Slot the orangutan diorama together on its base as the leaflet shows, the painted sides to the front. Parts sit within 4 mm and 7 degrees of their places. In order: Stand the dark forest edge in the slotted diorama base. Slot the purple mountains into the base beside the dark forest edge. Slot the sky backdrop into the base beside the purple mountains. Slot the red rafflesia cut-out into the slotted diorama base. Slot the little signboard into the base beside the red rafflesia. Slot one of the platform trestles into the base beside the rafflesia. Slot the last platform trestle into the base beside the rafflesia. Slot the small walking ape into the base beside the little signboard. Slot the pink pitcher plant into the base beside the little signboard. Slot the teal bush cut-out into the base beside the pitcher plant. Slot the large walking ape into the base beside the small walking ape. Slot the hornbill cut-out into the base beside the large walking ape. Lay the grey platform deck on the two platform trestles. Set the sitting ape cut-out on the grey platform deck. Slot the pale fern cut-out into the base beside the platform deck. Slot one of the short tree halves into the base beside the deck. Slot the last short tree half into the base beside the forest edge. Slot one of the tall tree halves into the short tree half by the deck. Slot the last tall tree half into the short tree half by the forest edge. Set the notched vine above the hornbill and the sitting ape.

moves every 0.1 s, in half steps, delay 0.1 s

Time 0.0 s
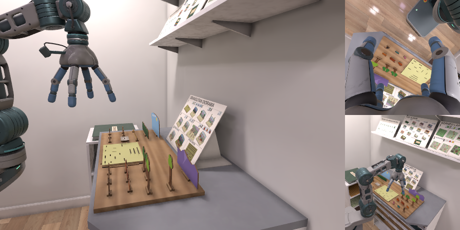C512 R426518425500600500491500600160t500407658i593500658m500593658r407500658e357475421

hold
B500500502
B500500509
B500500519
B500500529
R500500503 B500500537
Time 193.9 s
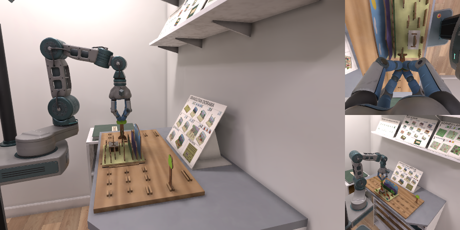C512 R433555517499600500412499547005t500488656i512500657m500512656r489500657e364475509

R499512501m501479486
R497512500m501479486
R499512499m501479486
R499510499m501479486
R500510500m501479486
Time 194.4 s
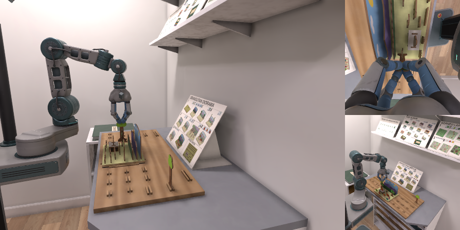C512 R433558517499600500412499547005t500488656i512500657m500512656r489500657e364475509

R500512500i477500485m502479486
R500512500m502479486
R499512499m502479486
R499512499m502479486
R499512499m502479486
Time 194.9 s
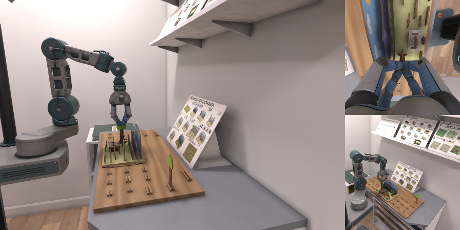C512 R433561517499600500412499547005t500488656i512500657m500512656r489500657e365474509

R500508500m502479486
Rm502479486
Rm502479486
R500500500m502479486
Rm502479486
Rt500506497i487500493m501488493r512500493
Rt500501500i499500500m500499500r501500500
Rt500498500i502500500m500502500r498500500
Rt500496500i504500500m500504500r496500500
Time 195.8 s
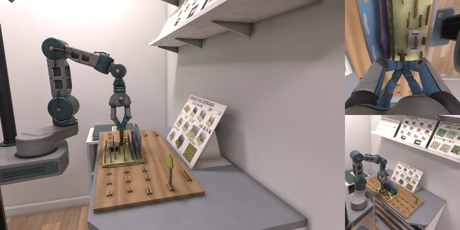C512 R433563517499600500412499547006t500487656i513500657m500512656r488500657e365474509

Rt500493500i507500500m500507500r492500500
Rt500492501i508500500m500508500r491500500
Rr493500500
Rt500498501i503500500r497500500
Rm500501500
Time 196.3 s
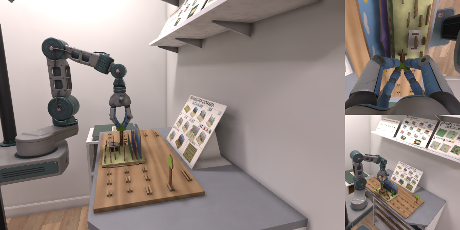C512 R433563517499600500412499547023t500478657i521500657m500521657r479500657e365474509

hold
hold
R500484500
R501466499
R504452493500502500500
R511448483500508500500t500498500i502500500m500502500r498500500
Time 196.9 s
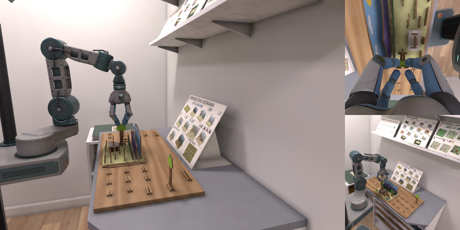C512 R433559516500600500412500547024t500478657i522500657m500522657r478500657e364475509

R527454460500518500500
R541466437499530501500
R550478424500536503500
R554484419500538500500
R553490418500538500500
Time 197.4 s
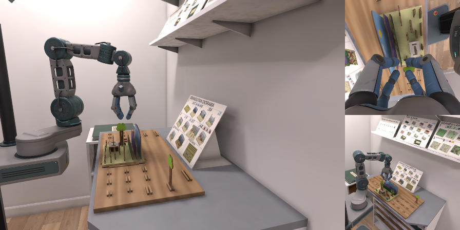C512 R442549503499600500425499566028t500476657i524500657m500524657r476500657e370474507

R553494418500538500500
R553496418500538500500
R553498418499538499500
R552500419499538499500
R553500421499540499500
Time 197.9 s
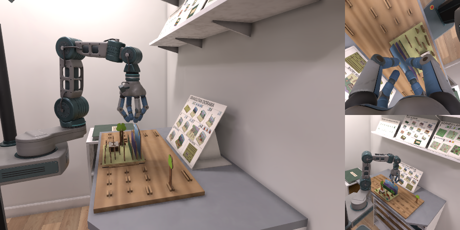C512 R456548481499600501452499588028t500476657i524500657m500524657r476500657e386475501

R554502419499540499500
R553504418499538499500
R552506419500538500500
R552506419500538500500e565522454
R554508419499538499500
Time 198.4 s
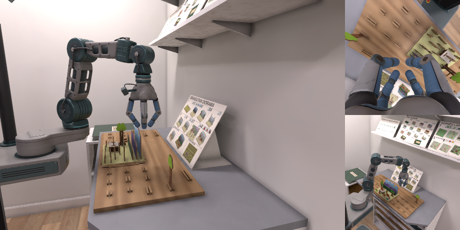C512 R470548460499600501486499599028t500476657i524500657m500524657r476500657e403477489

R553510421499538499500
R553512418499538499500
R553514418499538499500
R552518419499538499500
R552522419500538497500
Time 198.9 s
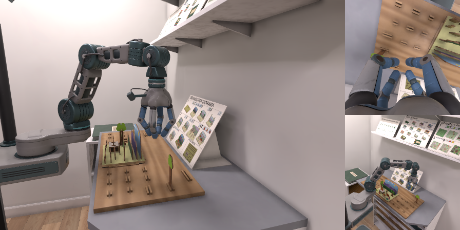C512 R485551438499600500521500598028t500476657i524500657m500524657r476500657e420484475

R550528424500536497500
R543530434499532499500
R530532454499522499500
R518528473499512499500
R507516490
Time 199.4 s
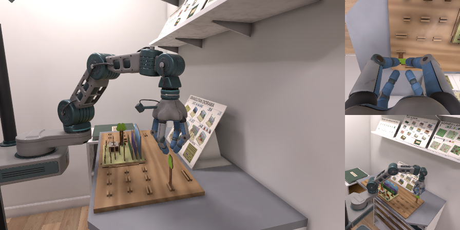C512 R495559422499600500547500588028t500476657i524500657m500524657r476500657e434494460

hold
R500502500500500500500
hold
R500500500
R499500501
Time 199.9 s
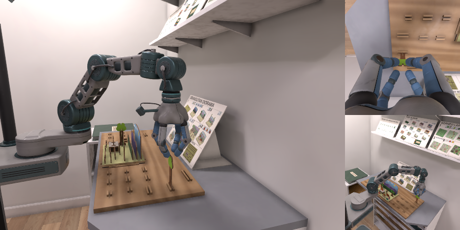C512 R496560421499600500548501588028t500476657i524500657m500524657r476500657e435495458

R499510501
R500522500
R500528500
R500528500
R500516500
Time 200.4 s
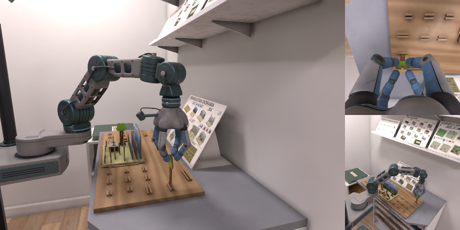C512 R496565421499600500548501588028t500476657i524500657m500524657r476500657e435496459

R500506500
hold
Rt500505500i496500500m500496500r504500500
hold
Ri496500500r504500500
Rt500505500i495500500m500496500r504500500
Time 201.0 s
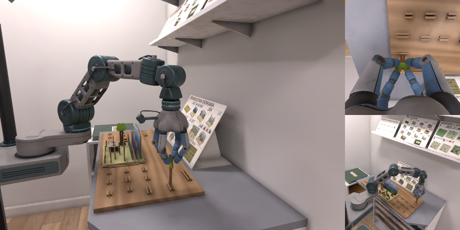C512 R496566421499600500548501588023t500480657i522500657m500522657r478500657e435496459

Rt500505500m500496500r504500500
Ri495500500r504500500
Rt500505500i495500500m500496500r504500500
Rt500505500i495500500m500496500r504500500
Rt500499500i495500500r505500500
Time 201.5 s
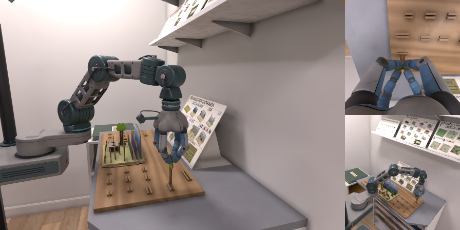C512 R496566421499600500548501588012t500486657i515500657m500517657r484500657e435496459

Rt500499500i495500500m500501500r499500500
Rt500507497i492500496m500492496r509500496
Rt500514493i484500490m500484491r517500490
Rt500518490i477500484m500476486r525500485
Rt500515491
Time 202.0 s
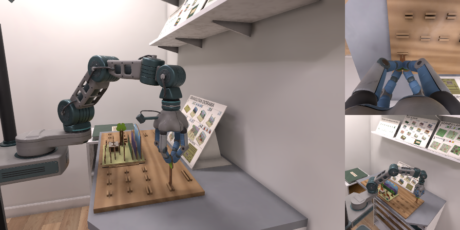C512 R496566421499600500548501588007t500488657i512500657m500515657r486500657e435496459

Rr522500486
Ri479500486m500479487
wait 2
R500484500
R497466503501498499500
R485450516501488499500
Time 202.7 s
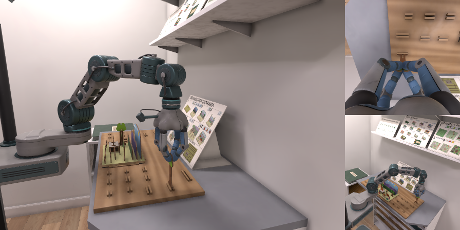C512 R496564421500600500548500588005t500489657i511500657m500513656r487500657e435496459

R471444528500476500500
R462446541500466500500
R459454544500462500500
R456460544500460500500
R457464545500460503500
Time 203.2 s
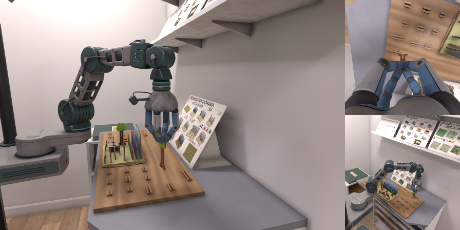C512 R487551430501600500524500597005t500489657i511500657m500513656r487500657e426488466

R457468545500462503500
R457472545500462500500
R457472545500460500500
R456474544501460501500
R457476542500462503500
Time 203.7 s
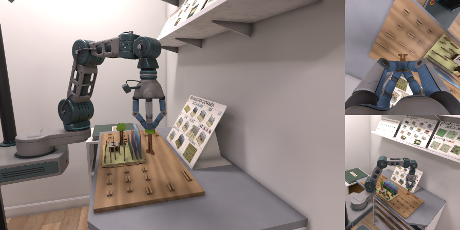C512 R476543442501600500487500599005t500489657i511500657m500513656r487500657e414480476

R457478545500462503500
R456478546500462500500e457490542
R457480545500462500500
R457482545500460500500
R457484545501460501500
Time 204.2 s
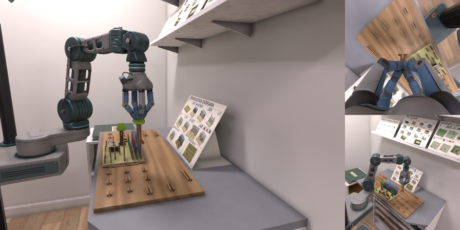C512 R464538453500600500454501589005t500489657i511500657m500513656r487500657e402477487

R456486544501462501500
R456488544500462503500t500515491i480501487m501479487
R457492545499462501500
R459494544500462500500
R460500542500464500500i479501487m501479487r522501487
